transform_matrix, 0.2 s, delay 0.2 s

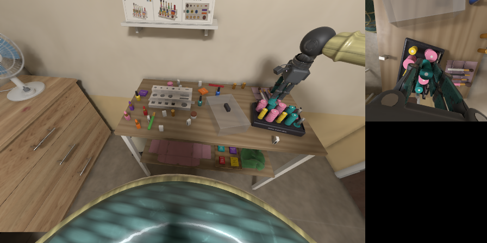R 711 -349 178, 8 0 -100, 99 -11 8, 27. Camera 126 13 582, 63 11 -77, 18 -98 0
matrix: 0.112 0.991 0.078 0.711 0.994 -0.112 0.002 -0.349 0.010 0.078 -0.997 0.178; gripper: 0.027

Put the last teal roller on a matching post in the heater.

matrix: 0.111 0.992 0.056 0.672 0.994 -0.111 -0.004 -0.442 0.002 0.056 -0.998 0.177; gripper: 0.017
